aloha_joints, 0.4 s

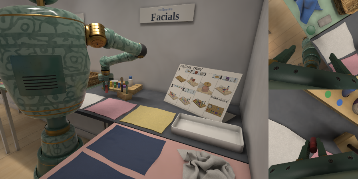R joints 54 68 -80 122 83 -86 82, 350 -308 64, 6 -1 -100, 0 -100 1, 22. L joints 96 25 -94 122 121 -104 130, 343 59 228, 0 0 -100, 0 -100 0, 110. Torso joints 375. Base. Camera -855 -193 448, 91 -26 -31, -27 -96 1
[1.671, 0.439, -1.646, 2.126, 2.112, -1.821, 2.261, 1.00, 0.944, 1.187, -1.402, 2.122, 1.451, -1.499, 1.432, 0.20, 0.375, 0.000, 0.000, 0.000]

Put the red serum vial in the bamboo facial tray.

[1.670, 0.439, -1.646, 2.126, 2.111, -1.821, 2.260, 1.00, 1.050, 1.135, -1.378, 2.036, 1.593, -1.583, 1.384, 0.14, 0.376, 0.000, 0.000, 0.000]
